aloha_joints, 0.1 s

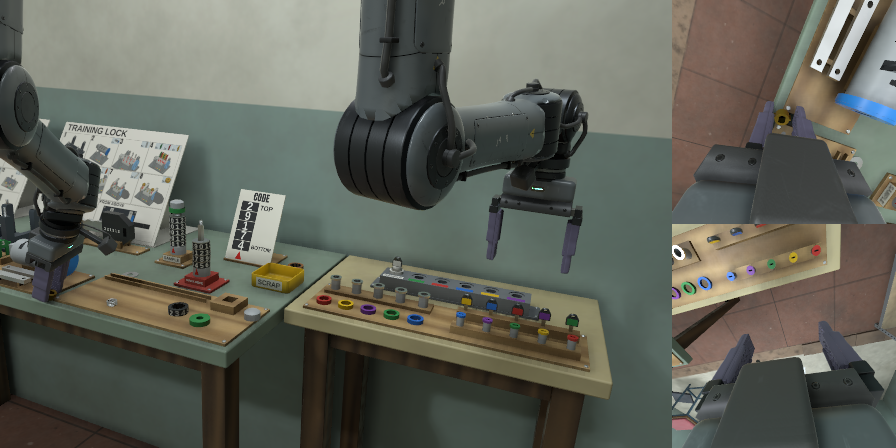R joints -4 -2 16 103 -2 -98 -14, 394 -345 993, 0 0 -100, 0 -100 0, 94. L joints -17 -8 29 84 28 -53 53, 207 477 821, -2 34 -94, 96 28 8, 29. Torso joints 677. Base. Camera -416 -399 1244, 87 40 -27, 43 -90 5
[-0.302, -0.135, 0.509, 1.474, 0.481, -0.933, 0.924, 0.31, -0.071, -0.027, 0.284, 1.794, -0.040, -1.719, -0.246, 1.00, 0.677, 0.000, 0.000, 0.000]

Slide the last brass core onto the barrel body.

[-0.303, -0.136, 0.509, 1.474, 0.481, -0.932, 0.924, 0.00, -0.071, -0.027, 0.284, 1.794, -0.040, -1.719, -0.246, 1.00, 0.677, 0.000, 0.000, 0.000]
